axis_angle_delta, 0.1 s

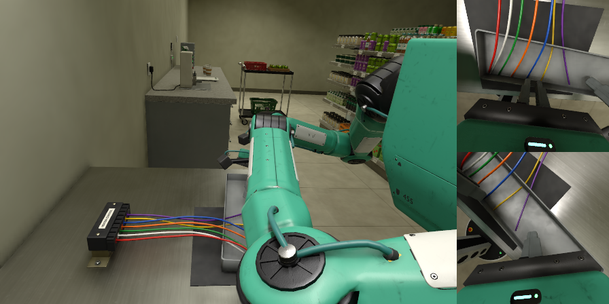R 323 -394 35, 30 31 -90, 71 -71 0, 0. L 335 -254 59, 0 0 -100, -21 -98 0, 12. Camera 536 276 441, -20 -91 -37, -98 19 6

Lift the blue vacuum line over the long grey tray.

right position: 0.0 0.0 -1.0; rotation: 0.69 0.72 -0.10 0.1; gripper: 0.0
left position: 0.3 0.3 -0.3; rotation: 0.01 0.02 -1.00 4.0
